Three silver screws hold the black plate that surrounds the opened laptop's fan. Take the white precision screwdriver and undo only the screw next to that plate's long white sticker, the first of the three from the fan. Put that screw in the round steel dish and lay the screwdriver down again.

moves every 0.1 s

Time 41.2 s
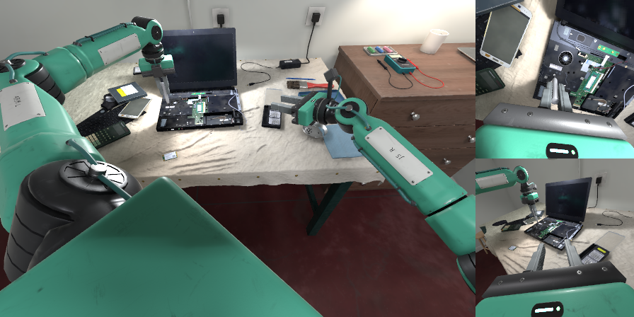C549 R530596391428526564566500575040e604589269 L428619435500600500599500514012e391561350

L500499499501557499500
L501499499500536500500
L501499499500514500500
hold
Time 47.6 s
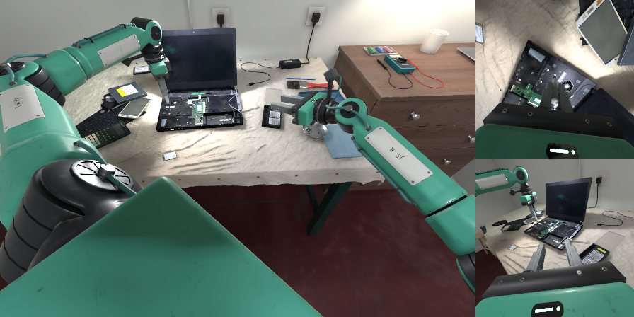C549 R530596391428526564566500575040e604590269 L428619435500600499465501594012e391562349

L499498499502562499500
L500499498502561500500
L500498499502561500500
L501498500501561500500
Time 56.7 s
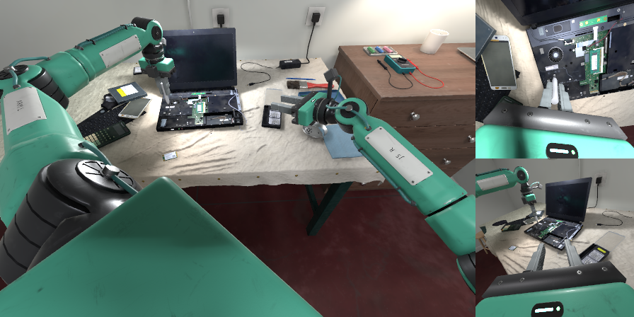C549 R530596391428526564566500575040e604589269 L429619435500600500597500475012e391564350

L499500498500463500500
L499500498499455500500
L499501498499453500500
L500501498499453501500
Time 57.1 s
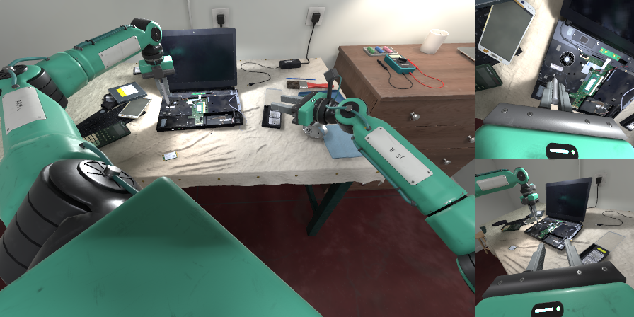C549 R530596391428526564566500575040e604589269 L428620435501600500592499540012e391564349

L500500498499452501500
L500500498499453501500
L500501498499453500500
L500501498499453500500
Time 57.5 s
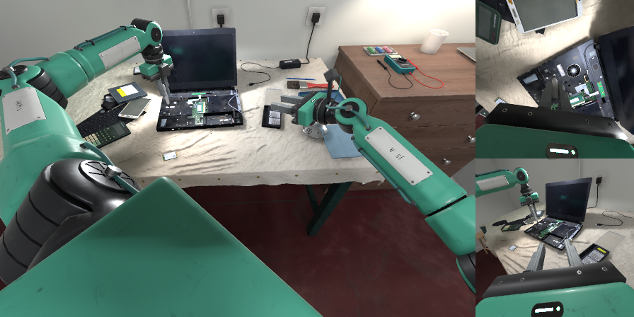C549 R530596391428526564566500575040e604590269 L428620435500600500545500589012e391564349

L500501497499453500500
L501501497499453501500
L501501497499452501500
L500501497499453500500
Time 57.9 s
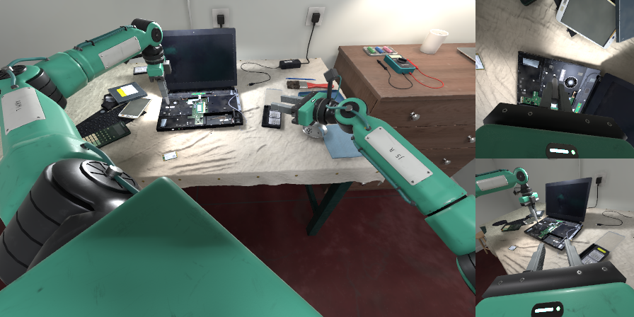C549 R530596391428526564566500575040e604590269 L428620435500600501477499597012e390564349

L500501497499453499500
L501501498498453500500
L501501498498453500500
L501501497499453500500
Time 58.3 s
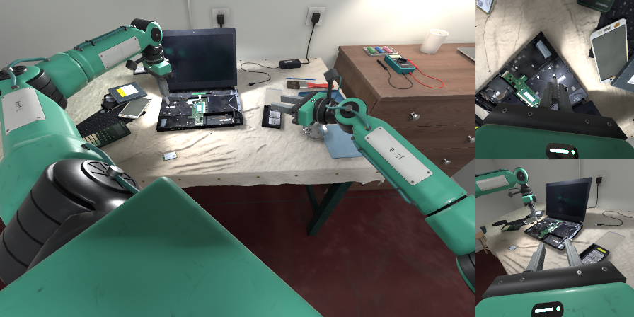C549 R530596391428526564566500575040e604590269 L428620435500600500421500561012e391565349

L501501497499452500500
L501501497499452500500
L501501498498452500500
L501501499498453500500
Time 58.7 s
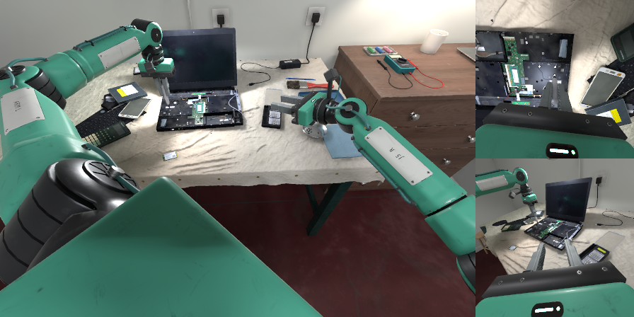C549 R530596391428526564566500575040e604590269 L429620434500600500400500495012e390564349

L501501499498453500500
L501501498499453500500
L501501497500452500500
L501501498499452500500
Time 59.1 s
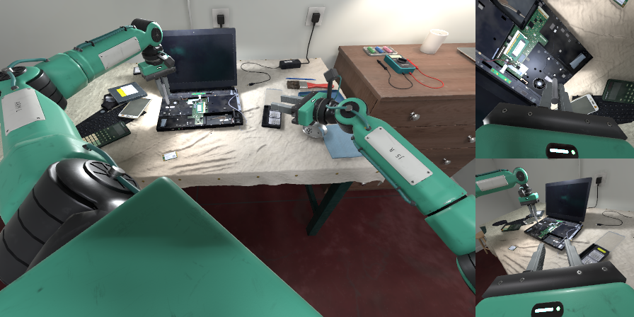C549 R530596391428526564566500575040e604590269 L429620434500600501426501432012e390565349

L501501498499454500500
L501501499498453500500
L501501498499453500500
L500501499499453500500
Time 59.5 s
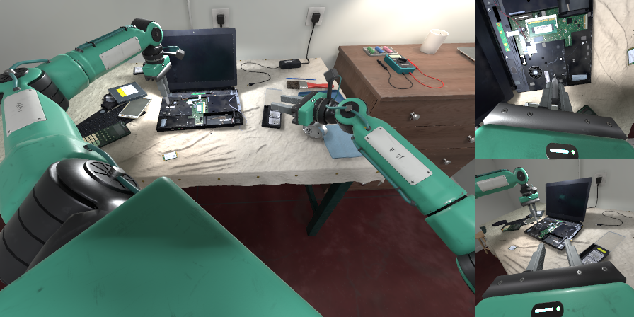C549 R530596391428526564566500575040e604590269 L429620435500600501486501401012e391566349

L500501499499453500500
L500501498499452500500
L501501499499453501500
L501501498499453501500
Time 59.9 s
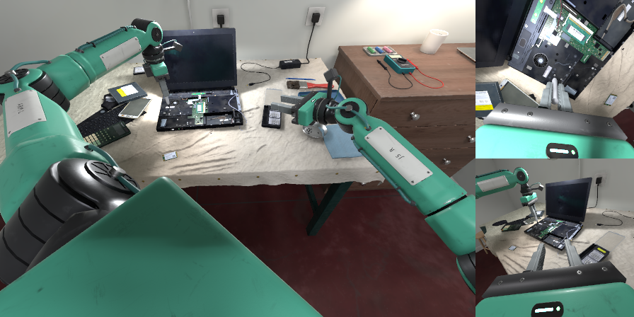C549 R530596391428526564566500575040e604590269 L429620435500600500553500415012e391566349

L500501498499462500500
L500501499499479500500
hold
hold
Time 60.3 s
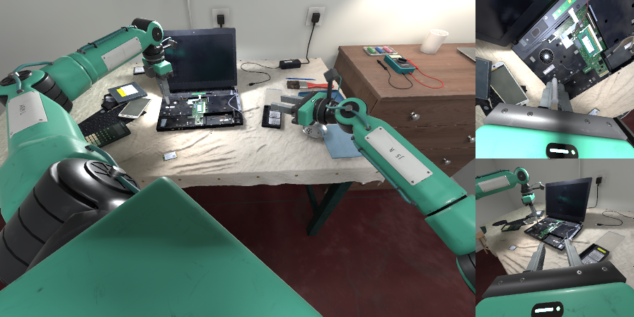C549 R530596391428526564566500575040e604590269 L429620435500600500574500433012e392567350

hold
L500498498
L501495498500505500500
L500495497501525499500
L500496498501548499500
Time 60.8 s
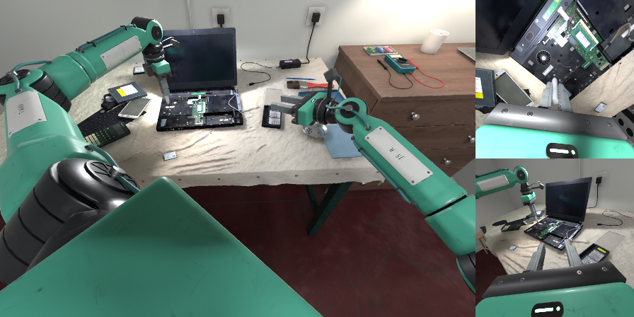C549 R530596391428526564566500575040e604589269 L429619435500600500555500417012e391567349

L500497498501559499500
L502499498501561500500
L500499497502561500500
L499498497501561499500
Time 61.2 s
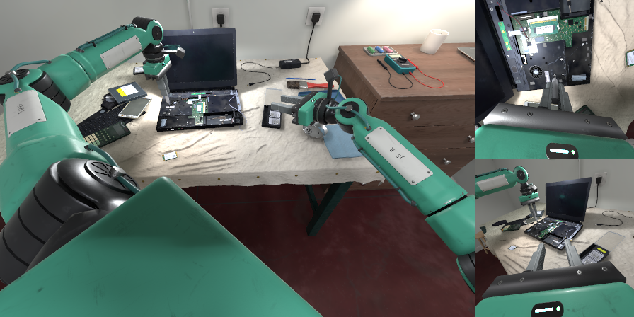C549 R530596391428526564566500575040e604589269 L429619434500600500470500405012e391566349

L499498497501561499500
L500499498501562499500
L500499498501561500500
L500498498501561500500
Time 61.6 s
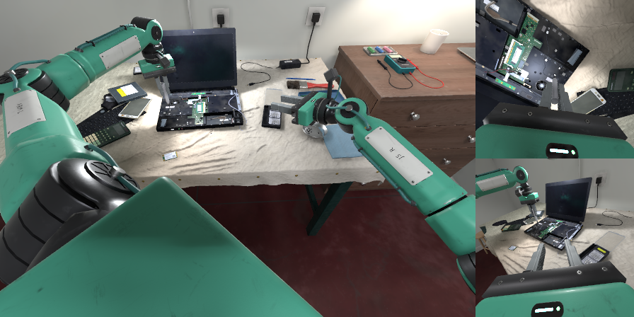C549 R530596391428526564566500575040e604589269 L429619434500600500407500464012e391566349

L499498498502562499500
L498498499501561499500
L499498499501560500500
L500499499501560500500
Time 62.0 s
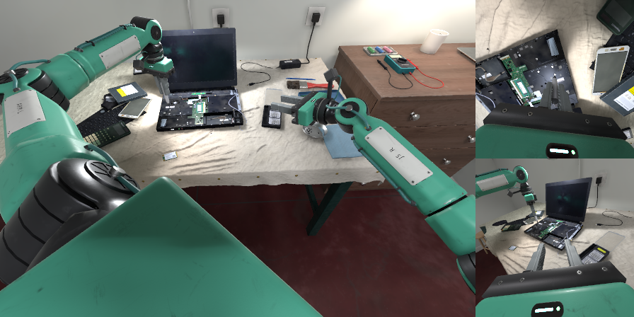C549 R530596391428526564566500575040e604589269 L429619434500600500413500550012e391566349

L499499498502562499500
L499499498502562499500
L500498499502561500500e503502503
L500498500501561500500
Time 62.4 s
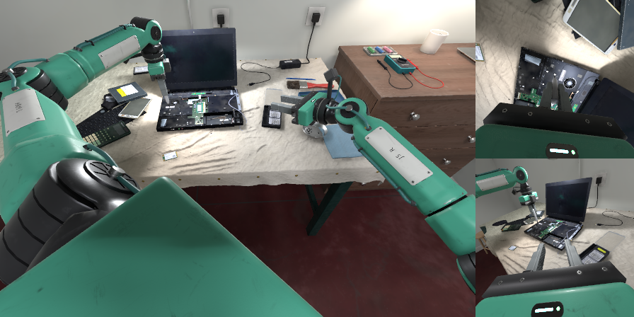C549 R530596391428526564566500575040e604589269 L429619435500600500486500599012e391565349

L500498500501561500500
L500499500501562499500
L500498499501561499500
L500498498502561499500
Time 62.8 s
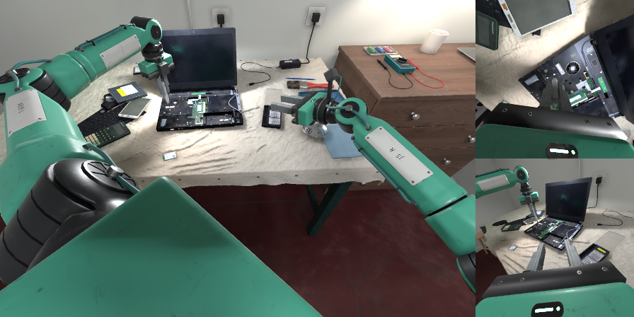C549 R530596391428526564566500575040e604589269 L429619435500600500569500572012e391566350

L501498498502561500500
L501499498502561500500
L501499500501562499500
L500499499501558499500
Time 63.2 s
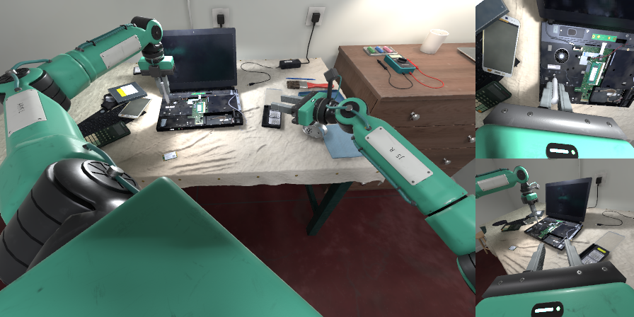C549 R530596391428526564566500575040e604589269 L429619435500600500600500491012e391566350

L501499498501536500500
L499499498501513500500
L499498498
L500498499500500500500
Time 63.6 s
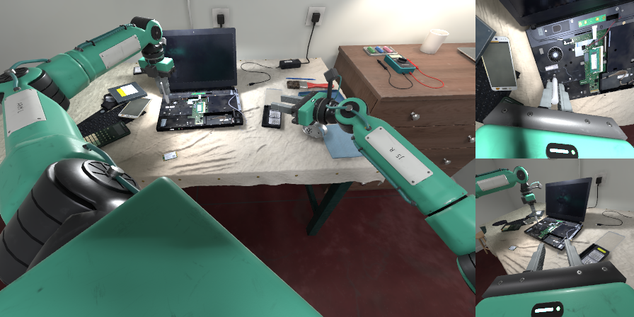C549 R530596391428526564566500575040e604589269 L429619435500600500595500470012e391566349

hold
hold
hold
L499499498
L499500498500497500500
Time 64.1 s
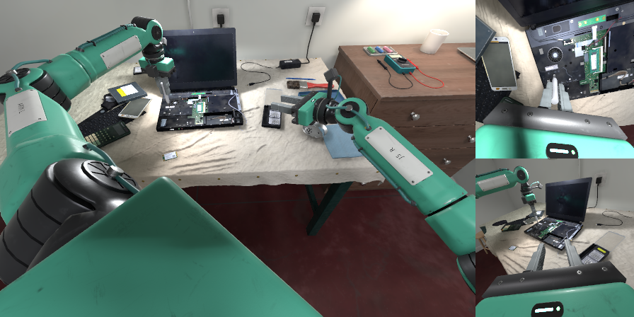C549 R530596391428526564566500575040e604589269 L429619435500600500596500471012e391566350

L499501497500481500500
L499500498499463500500
L499500498499454500500
L500500499499453501500
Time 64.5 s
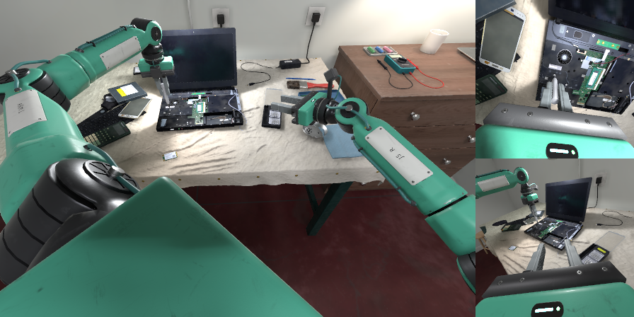C549 R530596391428526564566500575040e604589269 L428620435500600500597500523012e391566349

L500500498499453501500
L500501498499452501500
L499501497500453500500
L499501498499453500500
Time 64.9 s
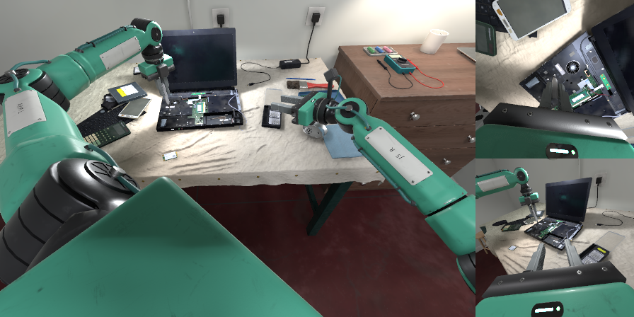C549 R530596391428526564566500575040e604589269 L428620435500600500560499580012e391566349

L499501497499452500500
L501501497499453501500
L501501497499453501500
L500501497499453500500
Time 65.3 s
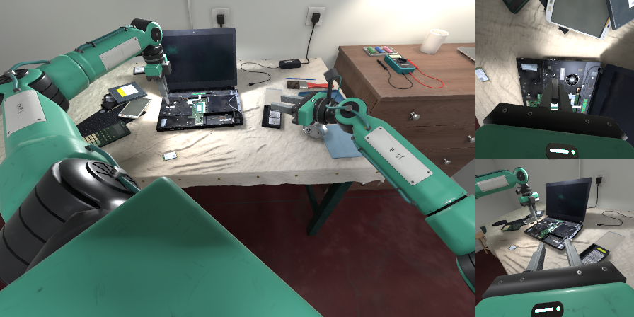C549 R530596391428526564566500575040e604589269 L428620435500600500495500600012e391566349

L500501497499452500500
L500501497499452500500
L500501498498453500500
L500501498498454500500
